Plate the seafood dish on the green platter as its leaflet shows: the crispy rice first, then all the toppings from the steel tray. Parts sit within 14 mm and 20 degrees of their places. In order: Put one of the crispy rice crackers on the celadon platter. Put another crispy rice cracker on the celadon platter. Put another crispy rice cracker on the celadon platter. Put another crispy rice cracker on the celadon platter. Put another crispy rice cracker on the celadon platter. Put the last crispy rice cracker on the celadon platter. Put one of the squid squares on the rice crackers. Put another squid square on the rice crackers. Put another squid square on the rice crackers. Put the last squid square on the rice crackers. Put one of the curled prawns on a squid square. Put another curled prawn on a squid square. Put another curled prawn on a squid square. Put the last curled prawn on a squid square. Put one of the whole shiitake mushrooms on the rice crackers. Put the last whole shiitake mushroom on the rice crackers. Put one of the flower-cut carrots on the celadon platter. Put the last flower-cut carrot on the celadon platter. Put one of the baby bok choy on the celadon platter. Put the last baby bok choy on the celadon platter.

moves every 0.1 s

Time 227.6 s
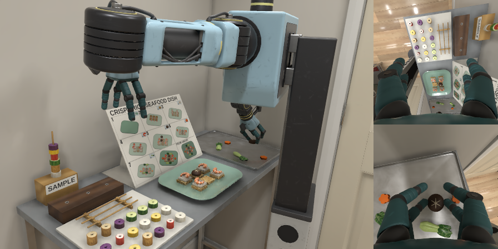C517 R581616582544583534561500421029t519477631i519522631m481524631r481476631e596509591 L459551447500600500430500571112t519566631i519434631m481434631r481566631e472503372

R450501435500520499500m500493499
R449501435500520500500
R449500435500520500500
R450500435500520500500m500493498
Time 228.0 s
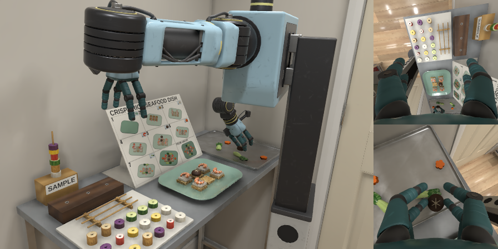C517 R564616559551583524541501409029t519477631i519522631m481524631r481476631e585527591 L459551447500600500430500571112t519566631i519434631m481434631r481566631e472503372

R450500435499519500500m500492498r500508499e453550486
R450500436499519500500e451547481
R450500436500519501500e451543476
R451500436500520500500r500508498
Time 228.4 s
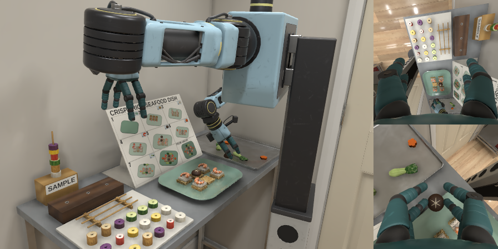C517 R547616537555582512519501402029t519477631i519522631m481524631r481476632e569544585 L459551447500600500430500571112t519566631i519434631m481434631r481566631e472503372

R451501436500520501500
R452503438499520501500m500492498
R457507445499518501500
R464512453499515501500m500491498r500509498
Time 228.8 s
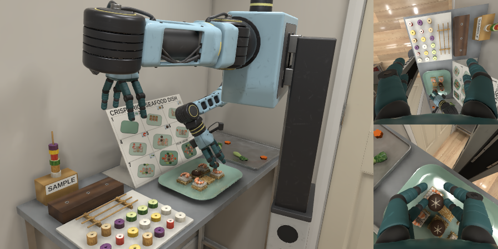C517 R533617518557582500499501400029t519477631i519522631m481524631r481477632e554556572 L459551447500600500430500571112t519566631i519434631m481434631r481566631e472503372

R475516467500511501500m500491497r500509497
R485518480500507501500
R494513492500504501500
hold
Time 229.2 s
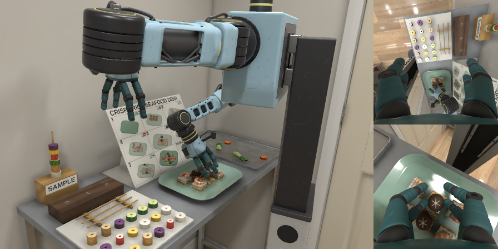C517 R527622508557582495489501401029t519477631i519522631m481523631r481477631e549560564 L459551447500600500430500571112t519566631i519434631m481434631r481566631e472503372

R501502500m500491498
hold
Rm500490498r500509497
R501501500
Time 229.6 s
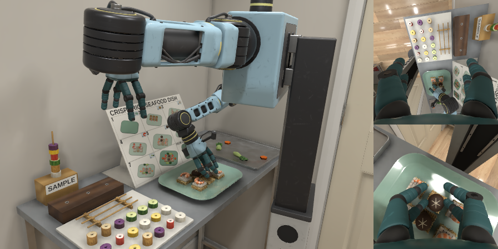C517 R527623508556582494488501401029t519477631i519522631m481523631r481477631e549560564 L459551447500600500430500571112t519566631i519434631m481434631r481566631e472503372

R502504501499500501500
R503508502499500502500t500494500i500506500m500496498r500504498
R503509502m500497498r500502499
R502508501m500498498r500502499
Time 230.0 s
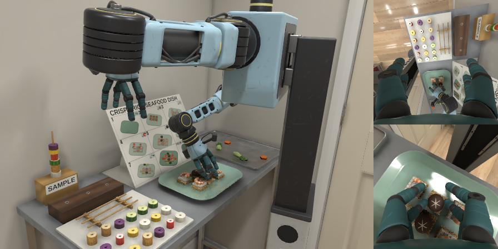C517 R527625509555583493488500401037t519473631i519526631m481524631r481476630e550560564 L459551447500600500430500571112t519566631i519434631m481434631r481566631e472503372

R501505501i500503500m500499499r500501499
Rm500499499r500501499
Rm500500499r500500499
R501500500
Rm500501500r500499500
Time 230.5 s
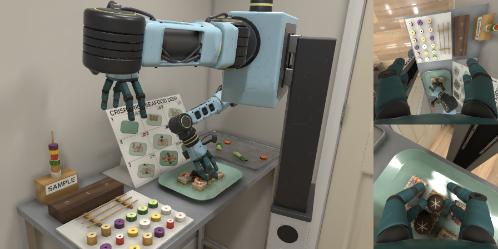C517 R527626509555583493488500401041t519471631i519528631m481525630r481475630e550560564 L459551447500600500430500571112t519566631i519434631m481434631r481566631e472503372

Rm500502501r500499501
Rm500502501r500498501
Rm500502501r500498501
Rm500502501r500498501
R501499500
R501495500r500499500
